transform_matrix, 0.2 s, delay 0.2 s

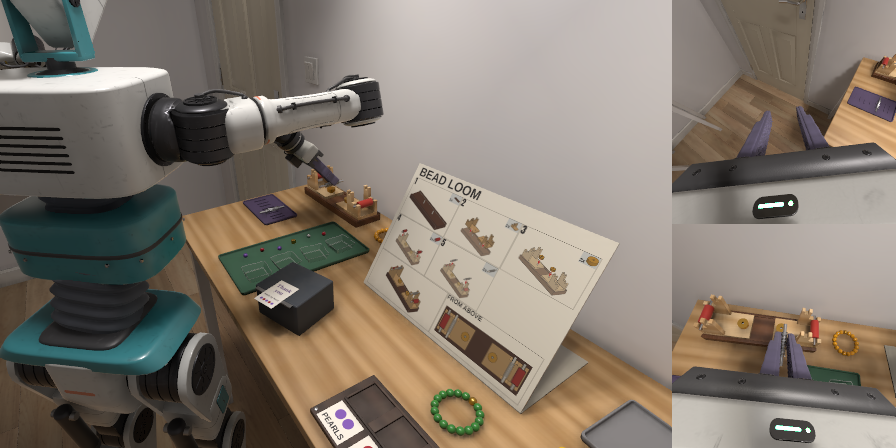R 540 -360 127, 43 -50 -75, -76 -66 0, 11. L 516 262 314, 69 -14 -71, -20 -98 0, 46. Camera -578 -553 586, 87 14 -47, 15 -99 -2
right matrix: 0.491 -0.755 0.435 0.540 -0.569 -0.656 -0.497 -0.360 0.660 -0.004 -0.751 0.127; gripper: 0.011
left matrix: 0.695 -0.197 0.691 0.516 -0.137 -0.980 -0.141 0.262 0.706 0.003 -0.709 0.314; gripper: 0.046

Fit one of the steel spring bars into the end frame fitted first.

right matrix: 0.497 -0.755 0.427 0.546 -0.574 -0.656 -0.491 -0.432 0.651 -0.001 -0.759 0.131; gripper: 0.000
left matrix: 0.696 -0.195 0.692 0.516 -0.137 -0.981 -0.139 0.262 0.705 0.002 -0.709 0.314
